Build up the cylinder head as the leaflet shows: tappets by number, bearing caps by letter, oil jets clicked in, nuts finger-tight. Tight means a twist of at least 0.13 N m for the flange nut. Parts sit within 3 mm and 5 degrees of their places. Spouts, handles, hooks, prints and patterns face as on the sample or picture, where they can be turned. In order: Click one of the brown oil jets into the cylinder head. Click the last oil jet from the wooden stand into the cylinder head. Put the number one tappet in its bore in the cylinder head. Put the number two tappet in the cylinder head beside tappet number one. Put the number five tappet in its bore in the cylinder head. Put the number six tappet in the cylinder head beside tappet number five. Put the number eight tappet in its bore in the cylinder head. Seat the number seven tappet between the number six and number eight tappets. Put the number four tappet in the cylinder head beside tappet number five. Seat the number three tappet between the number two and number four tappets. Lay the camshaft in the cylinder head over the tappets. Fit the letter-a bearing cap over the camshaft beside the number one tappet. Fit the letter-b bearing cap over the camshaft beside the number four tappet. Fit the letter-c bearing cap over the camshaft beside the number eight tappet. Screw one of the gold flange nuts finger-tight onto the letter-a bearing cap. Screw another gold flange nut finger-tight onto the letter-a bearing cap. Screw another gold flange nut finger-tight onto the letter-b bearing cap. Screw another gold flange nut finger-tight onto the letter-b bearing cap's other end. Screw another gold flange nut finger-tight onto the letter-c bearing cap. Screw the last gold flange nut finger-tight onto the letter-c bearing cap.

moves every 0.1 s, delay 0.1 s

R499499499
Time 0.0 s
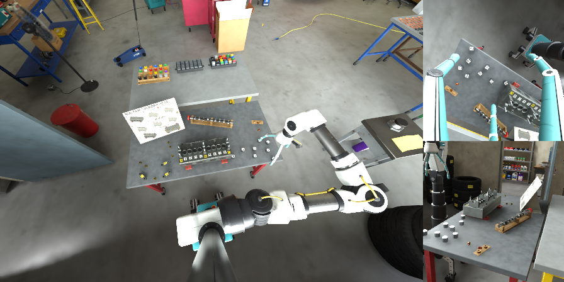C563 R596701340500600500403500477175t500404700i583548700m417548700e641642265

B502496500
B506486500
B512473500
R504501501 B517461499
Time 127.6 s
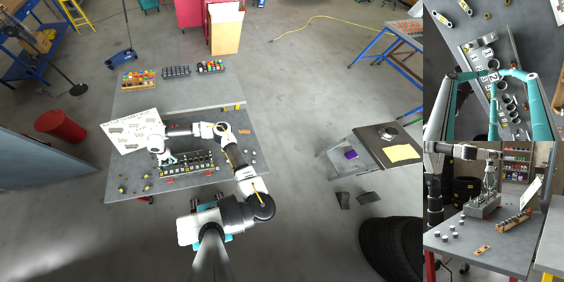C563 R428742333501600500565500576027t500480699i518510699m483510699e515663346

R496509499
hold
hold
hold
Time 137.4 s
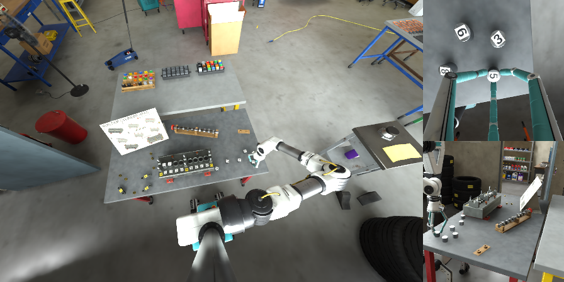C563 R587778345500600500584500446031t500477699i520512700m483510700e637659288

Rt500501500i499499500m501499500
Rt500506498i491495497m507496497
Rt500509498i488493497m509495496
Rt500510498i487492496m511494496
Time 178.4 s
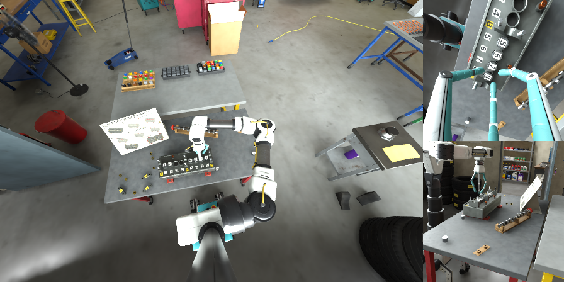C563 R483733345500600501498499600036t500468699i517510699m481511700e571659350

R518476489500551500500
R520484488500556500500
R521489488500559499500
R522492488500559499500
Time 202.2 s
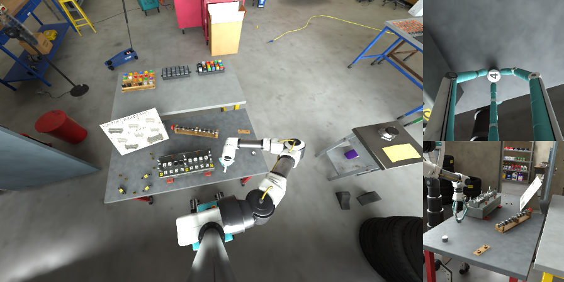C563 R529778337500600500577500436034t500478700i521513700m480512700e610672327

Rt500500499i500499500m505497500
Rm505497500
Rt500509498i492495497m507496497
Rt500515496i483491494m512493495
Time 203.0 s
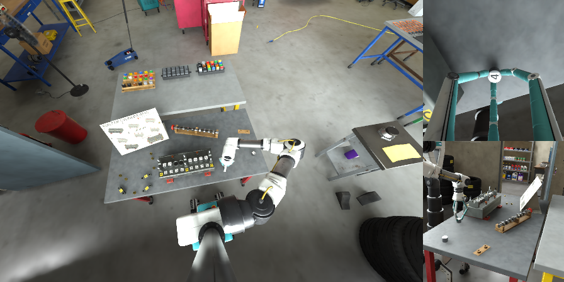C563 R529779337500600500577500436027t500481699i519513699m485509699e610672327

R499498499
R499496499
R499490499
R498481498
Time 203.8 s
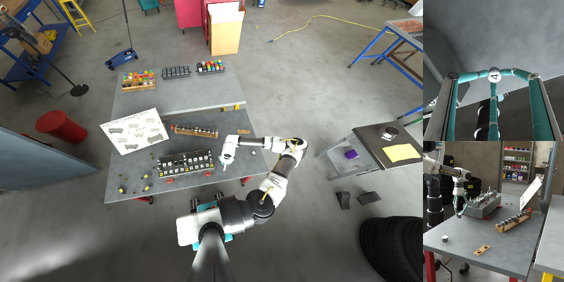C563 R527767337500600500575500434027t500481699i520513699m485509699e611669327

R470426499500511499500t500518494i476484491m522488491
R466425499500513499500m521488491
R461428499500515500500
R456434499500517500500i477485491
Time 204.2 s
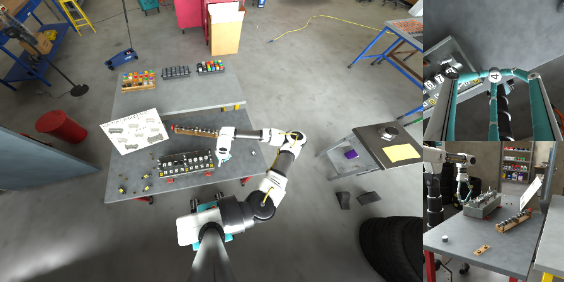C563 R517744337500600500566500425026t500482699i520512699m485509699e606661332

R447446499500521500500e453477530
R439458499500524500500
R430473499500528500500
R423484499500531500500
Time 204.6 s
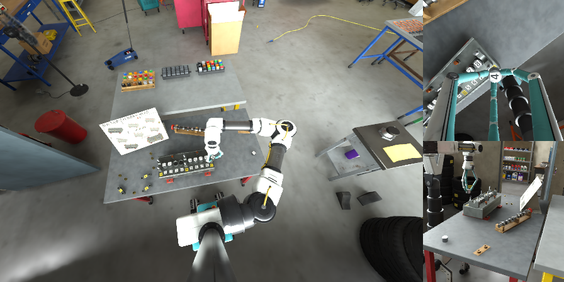C563 R500725337500600500546500411026t500482699i520512699m485509699e590652342

R419493498500532500500
R417498498500533500500
R417502498500533501500
R419505499501533501500
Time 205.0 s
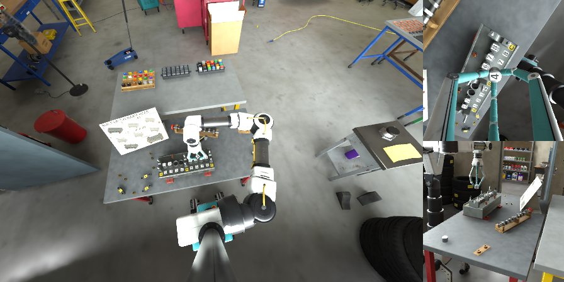C563 R474722337501600499511499401026t500482699i520512699m485509699e564650351

R426512499501531501500
R435520499501527500500
R449531499501521501500
R464540499501515501500
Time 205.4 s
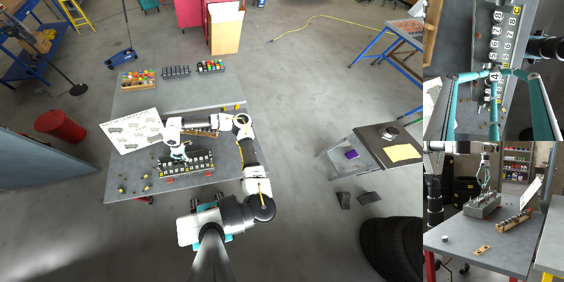C563 R451727337501600500477500403026t500482699i520512699m485509699e540652352

R479542499
R491540499500504501500
R496529499
R499520499
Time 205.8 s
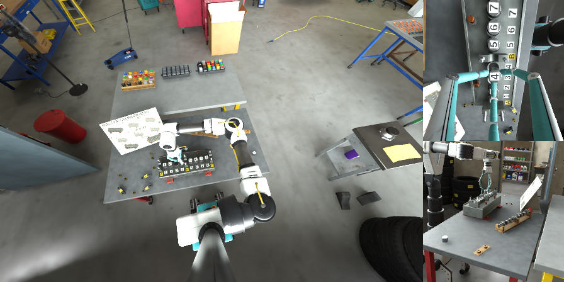C563 R444741337500600500467500406026t500482699i520512699m485509699e531659351

R499510498
hold
hold
hold
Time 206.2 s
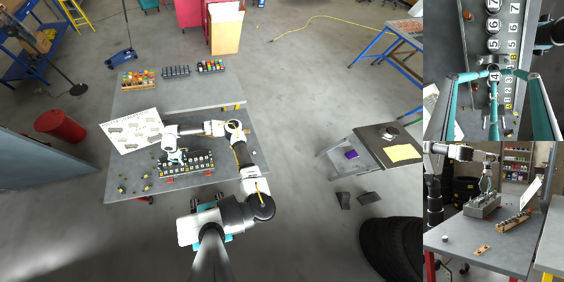C563 R444745337500600500467500406026t500482699i520512699m485509699e531662351

hold
Rt501517495i476485491m521488491
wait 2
R500500500501501500500
R501503501501502500500
R501507502500503500500
R501510501
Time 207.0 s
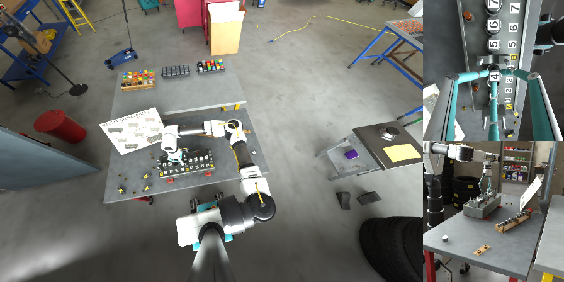C563 R444745337500600500466500406026t500482699i520512699m485509699e531662351

R501513501500502500500
R500514500
R500512499
R499510499
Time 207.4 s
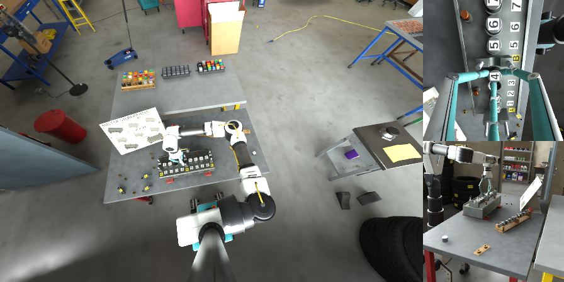C563 R444749338500600500464500407026t500482699i520512699m485509699e532664350

hold
hold
hold
Rt501508498i488492496m511494496
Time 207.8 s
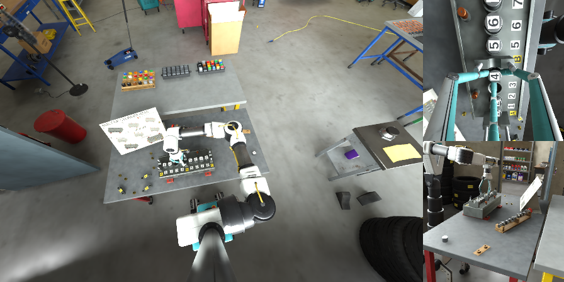C563 R444752338500600500464500407026t500482699i520512699m485509699e531666350

Rt500499500i500500501m500500501
R500498499i501500500m499500500
R500494499t500499500i501501500m499501500
R499484499t500499499i501501499m498501499
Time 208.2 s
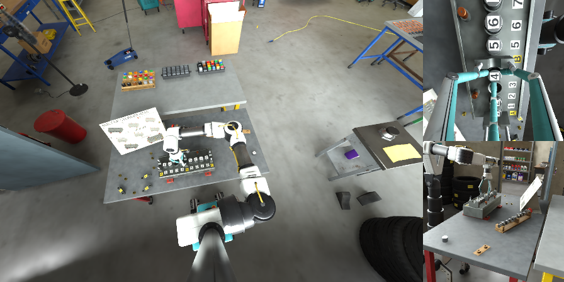C563 R444752338500600500464500407030t500480699i521513700m484510700e531666350

R499470499t500498500i502501500m498501500
R500454499t500494500i505502500m494503500
R503443499500499499500i503501500
R512440500500498499500t500496500i500499500m495502500
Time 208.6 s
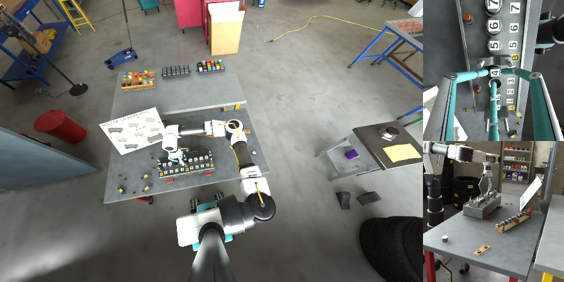C563 R444744338500600500463500407036t500477699i524514700m481511699e532662351

R523444502500495499500
R540457505500492500500
R556471508500489500500
R569484511499487500500
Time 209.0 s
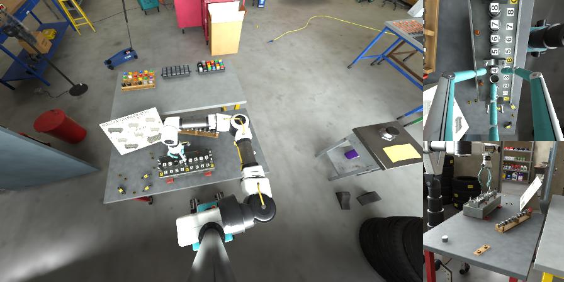C563 R451726339500600501468501405042t500473699i524514699m476513699e539652352

R576493512499485499500
R579497513500485499500
R580499512500484499500
R581500512500484499500
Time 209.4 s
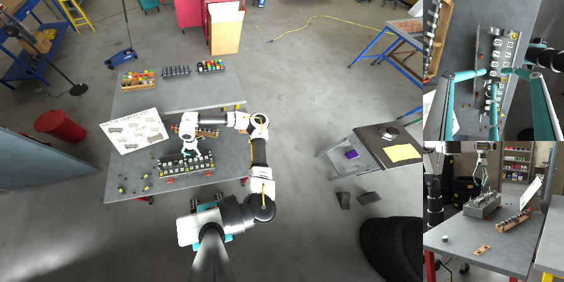C563 R475722343499600500483500401041t500473699i524514699m476513699e563651351

R581502512500484499500e580502471
R580507512500484499500e578504465
R578513512500485499500e575505460
R576520512500485499500e570508456
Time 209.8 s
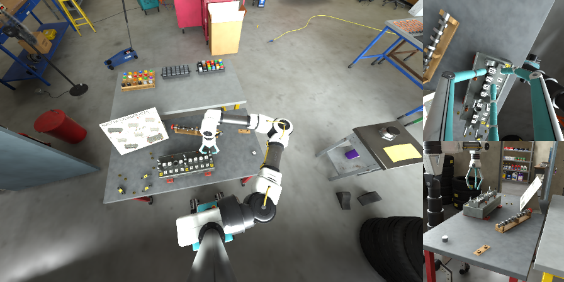C563 R501723348500600500502500400041t500473699i524514699m476513699e590651342

R575526512500485499500
R574530512500485499500
R574532511500485499500
R574534511500486499500
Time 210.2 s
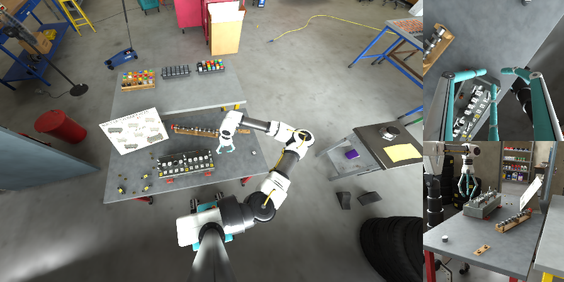C563 R526731353500600500519500402041t500473699i524514699m476513699e611655328

R574534511500486499500
R573534511500486499500
R573534512501485500500
R573534512501485500500
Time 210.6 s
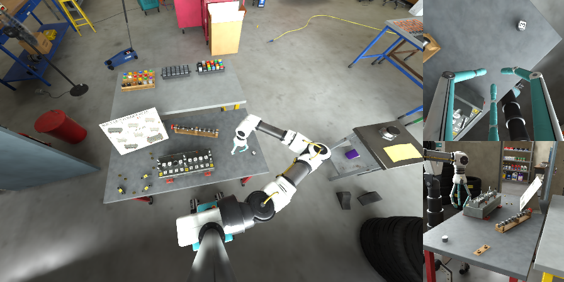C563 R550742357500600499534499406041t500473699i524514699m476513699e625658311

R573534512501485500500
R571534511501486499500
R566534510501487499500
R555531508501489499500
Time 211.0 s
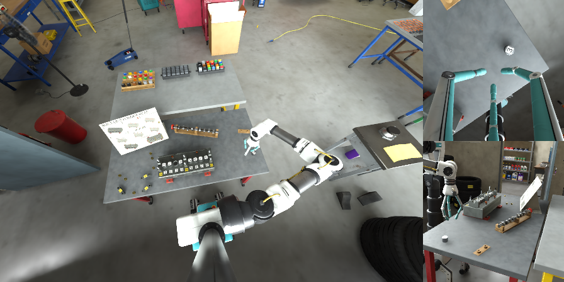C563 R574754361500600500549500413041t500473699i524514699m476513699e633659298

R542527506501492499500
R526520504501495500500
R514514501500497500500
hold
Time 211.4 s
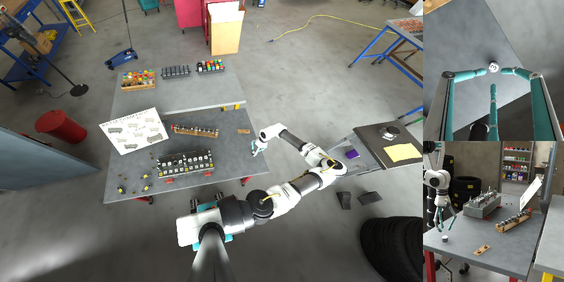C563 R590764364500600500558500419041t500473699i524514699m476513699e635659294

hold
hold
hold
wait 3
Rt500491500i497499500m503499500
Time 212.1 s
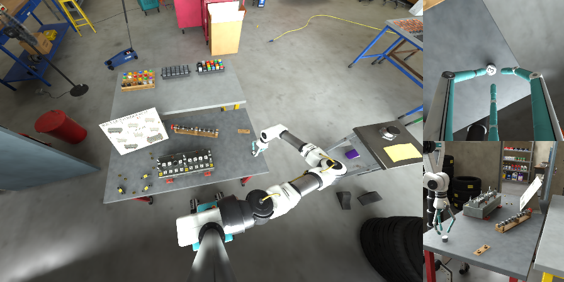C563 R592766364500600500559500420041t500473699i524514699m476513699e635659294

hold
Rt500491500i498499500m502499500
hold
hold
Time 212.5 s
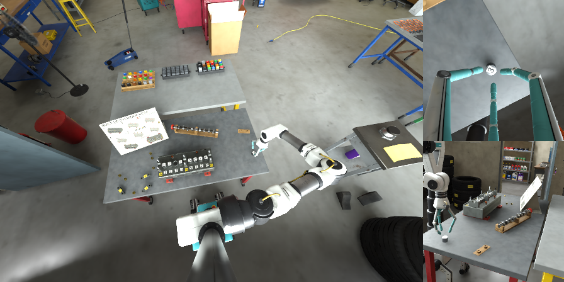C563 R592766364500600500559500419044t500463699i521513699m479512699e635659294

R499499499
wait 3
R499504499
R498511499
R498520499e497502508
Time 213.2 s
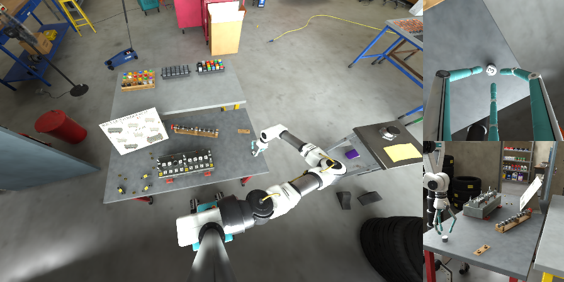C563 R592767364500600500559500419045t500462699i521512699m479512699e635659294

R498525499501501500500
R499522500
R499516499
hold
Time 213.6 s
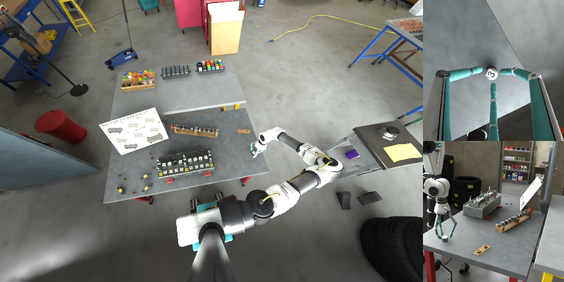C563 R591775364500600500559500419045t500462699i521512699m479512699e633660296

hold
hold
hold
Rt500504500i496497500m504498500
hold
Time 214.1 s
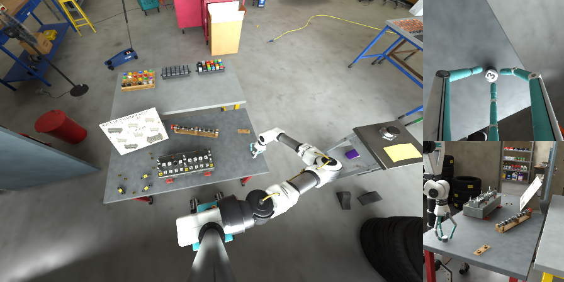C563 R591776364500600501559501419045t500462699i521512699m479512699e633661297

Rt500504500i496498500m504498500
Rt500504500i496498500m504498500
Rt500504500i496498500m504498500
Rt500504500i496498500m504497500
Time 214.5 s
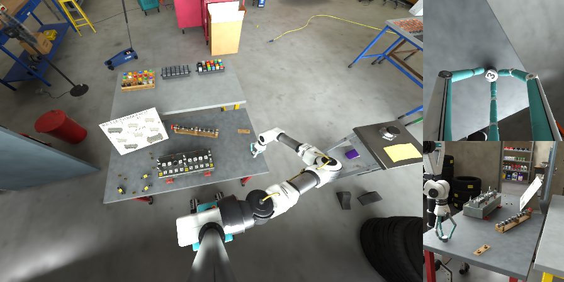C563 R591776364500600501559501419033t500468699i516509699m484509699e633661297

R499499499500501499500t500504500i496498500m504497500
R499498499t500499500i499500500m500499500
R498493499t500506499i492495497m508496497
R496487498500500500500t500513497i484490493m516491493
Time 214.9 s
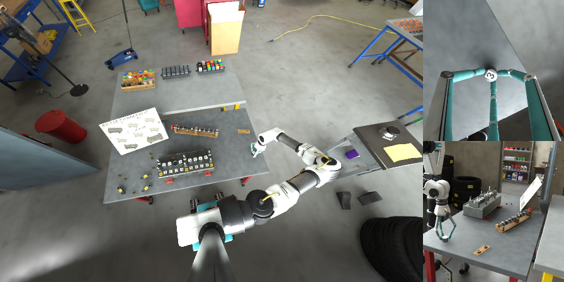C563 R591776364501600501558500419029t500470699i514508700m486508700e633661297

R488477496t500519495i478487490m523488490
R477470494500501500500m521488491
R460463491500503500500m520487491
R446461489500504500500i480486491
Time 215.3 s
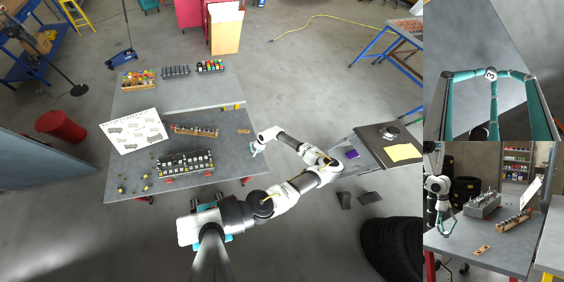C563 R587769363500600501558500418025t500472699i512508699m489508699e633660296

R434460487500505500500m518486491
R428461485499505500500
R425462485499506500500
R424463484499506500500e476497539
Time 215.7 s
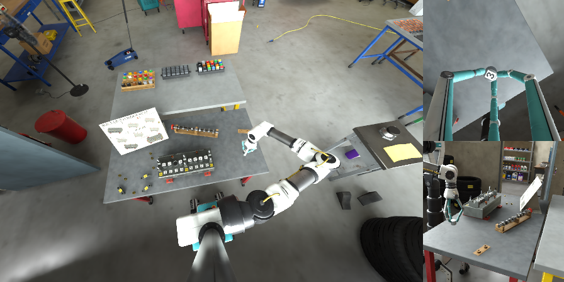C563 R566757360500600501553500415024t500472699i511508699m489508698e631659302

R424463484500506500500e472494542
R424463484500506500500i482485491m517486492
R424463484500506500500
R424464484500506500500
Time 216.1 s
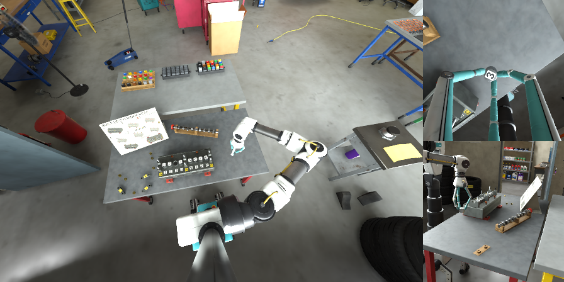C563 R541745355501600500547500412025t500471699i511508699m489508698e622658316

R424463484500506500500
R424464483500506501500
R423467483500506501500e440488543
R423471483500506501500i483484491m517485492
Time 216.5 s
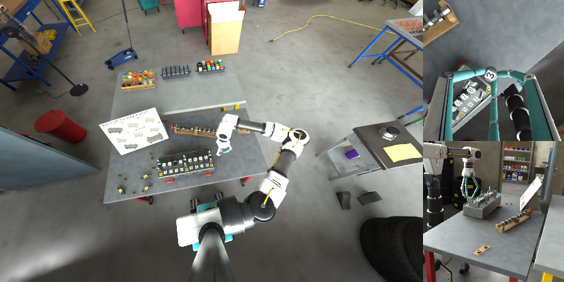C563 R517733350501600501541500409025t500471699i511508699m489508698e605657332

R421478483500507500500
R419485483500507500500
R418491483500507500500
R417496482500506500500
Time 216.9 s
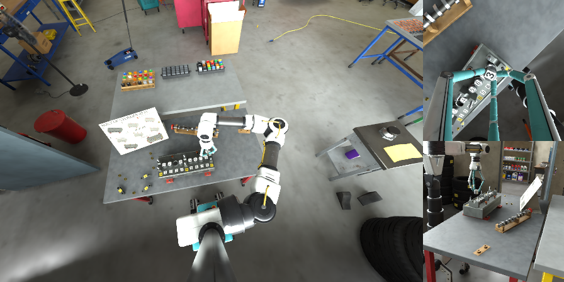C563 R491726345501600500534500406024t500471699i512507698m489507698e582652346

R417499482500506501500
R417502482500506501500i483485492m516486493
R419507483500507501500
R423515483500507501500
